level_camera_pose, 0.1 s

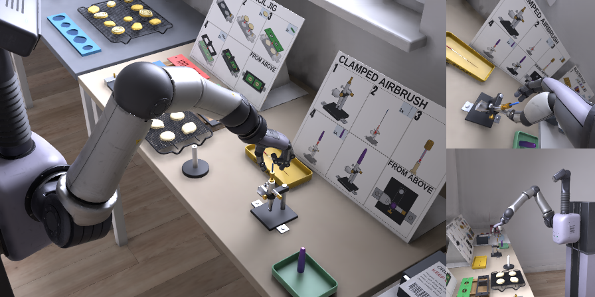R 103 813 1006, 0 100 0, 97 0 26, 26, tips 13 20 104, 20 59 105, 5 59 106, -8 34 55. Base. Camera 972, -1 61 80, 100 1 0
R526703501500600500597500526026t500500500i500500500m500500500r500500500 B500500500

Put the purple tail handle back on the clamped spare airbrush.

R527695498500600500598500521027i500501500
